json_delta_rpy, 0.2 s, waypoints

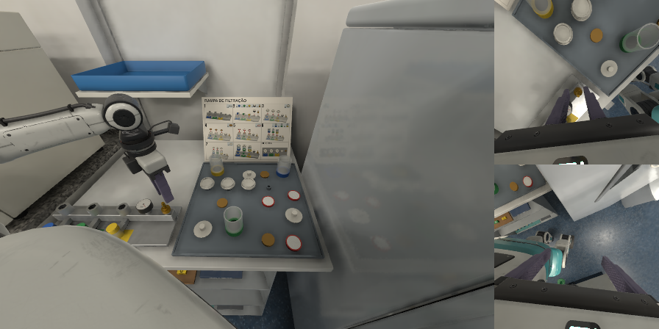R 161 -243 1179, 0 0 -100, 0 -100 0, 128. L 291 429 983, 1 0 -100, -19 -98 0, 35. Base. Head 31 40. Camera 142 44 1376, 65 40 -64, 52 -85 0

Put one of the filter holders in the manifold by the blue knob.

{"right": {"position": {"x": 0.1, "y": 0.1, "z": 0.2}}, "left": {"position": {"x": 25.4, "y": -2.5, "z": -1.9}, "rotation": {"roll": -0.3, "pitch": 0.5, "yaw": 7.7}, "grip": 0.53}}
